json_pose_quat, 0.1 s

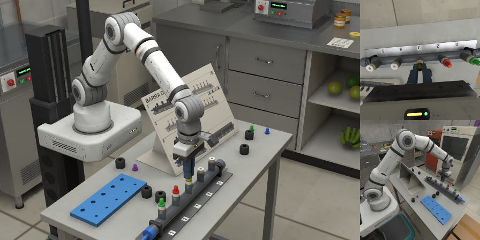R 626 -197 120, -1 0 -100, 0 -100 0, 11. Camera 1303 -1326 987, -47 75 -46, 85 53 -1
{"arm": {"position": [0.626, -0.197, 0.120], "rotation": [0.000, -1.000, -0.001, 0.003], "gripper": 0.011}}

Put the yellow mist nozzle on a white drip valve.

{"arm": {"position": [0.626, -0.197, 0.115], "rotation": [0.000, -1.000, -0.001, 0.002], "gripper": 0.007}}
